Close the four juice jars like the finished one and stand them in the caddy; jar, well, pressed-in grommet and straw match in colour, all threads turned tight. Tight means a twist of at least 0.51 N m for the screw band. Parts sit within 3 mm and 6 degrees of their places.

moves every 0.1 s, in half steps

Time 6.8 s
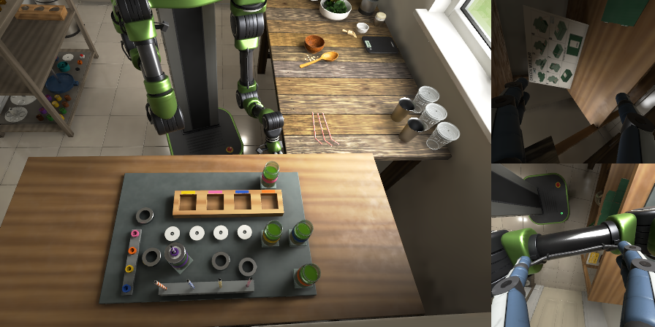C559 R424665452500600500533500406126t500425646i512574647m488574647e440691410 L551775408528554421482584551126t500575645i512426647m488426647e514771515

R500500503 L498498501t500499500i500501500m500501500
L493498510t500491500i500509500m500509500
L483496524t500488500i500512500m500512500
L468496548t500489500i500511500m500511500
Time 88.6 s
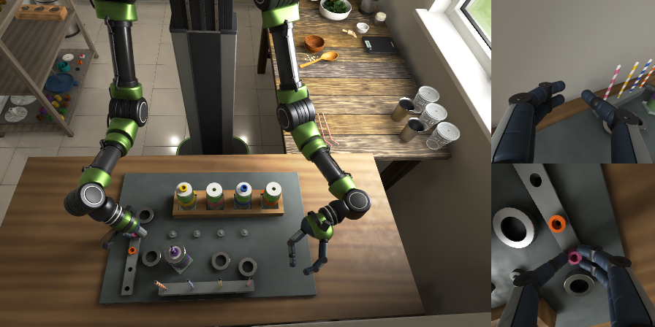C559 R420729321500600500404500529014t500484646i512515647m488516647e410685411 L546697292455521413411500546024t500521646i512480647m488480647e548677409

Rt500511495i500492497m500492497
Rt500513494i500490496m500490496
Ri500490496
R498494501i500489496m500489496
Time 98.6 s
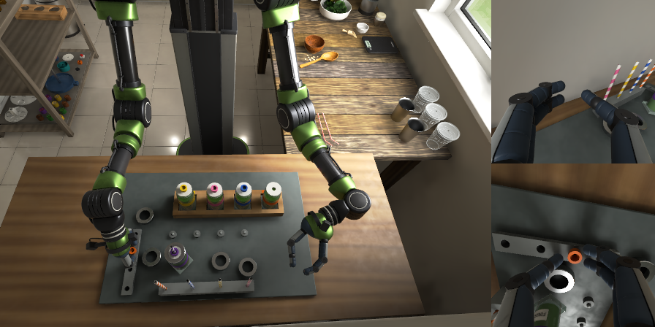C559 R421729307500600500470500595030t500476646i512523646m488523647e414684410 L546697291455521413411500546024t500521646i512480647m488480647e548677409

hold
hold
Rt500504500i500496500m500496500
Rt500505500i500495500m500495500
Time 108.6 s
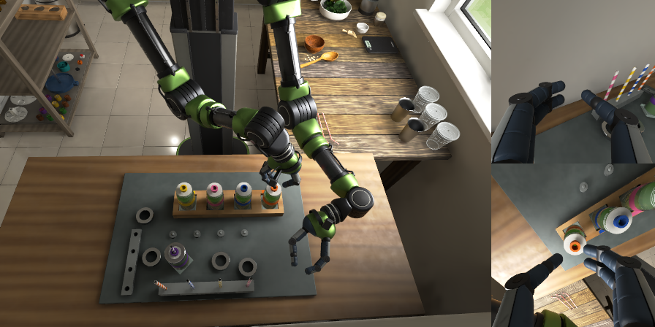C559 R532686351500600500407500538031t500476646i512524646m488523647e458668411 L546691291455521413411500546024t500521646i512480647m488480647e548673409

R498438504e504444495 L498438504e502446496
R498440504e502446496 L498440504e502446496
R497446502e502446496 L497446502e502446496
R497452502e499448498 L497452502e502446496
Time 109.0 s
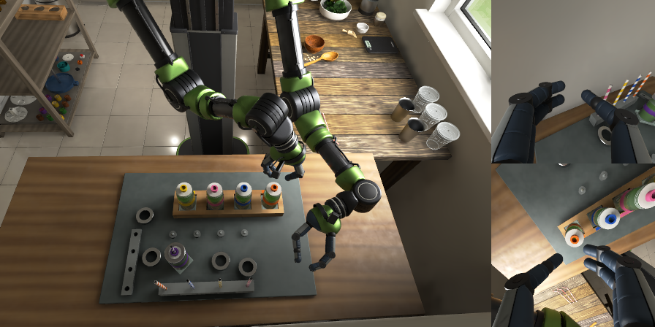C559 R532675351500600500407500538031t500476646i512524646m488523647e459658411 L546681292455521413411500546024t500521646i512480647m488480647e548664409

R497466502e497454500 L497466502e503448493
hold
hold
hold
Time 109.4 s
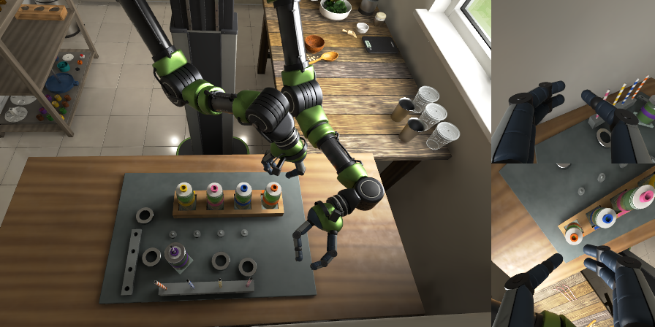C559 R532672351500600500407500538031t500476646i512524646m488523647e458653412 L546678292455521413411500546024t500521646i512480647m488480647e548658409

L498496501
hold
hold
R487498495494498499500 L494496502
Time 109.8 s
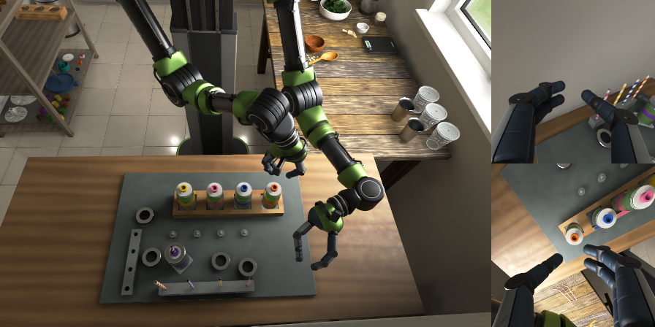C559 R532672351500600500407500538031t500476646i512524646m488523647e458653411 L546678291455521413411500546024t500521646i512480647m488480647e548658409

R472498485489494498500t500503500i500496500m500497500 L488496501
R445500468477488499500t500503499i500498500 L479498498
R420500454469482498500t500503500i500498500 L469500498
R402502442460476496500t500504499i500498499m500497499 L457500494
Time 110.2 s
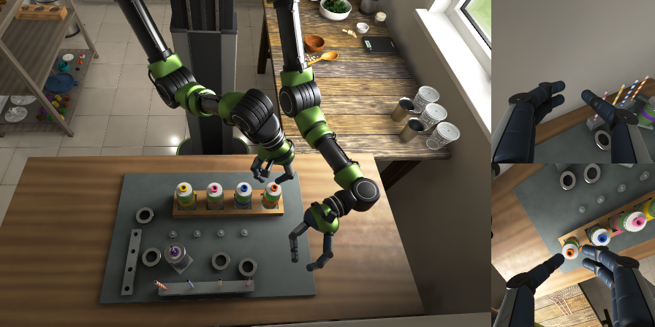C559 R522672344502599486405506530025t500479645i512521646m488521646e453657413 L543678291455521413411500546024t500521646i512480647m488480647e547659409

R393502436455474495500t500508497i500494498m500494498 L450502492
R389504434453474496500t500501500i500499500m500498500 L440504489
R389504434453474496500t500498501m500501501 L437506488
R390506436454476498500 L435506488
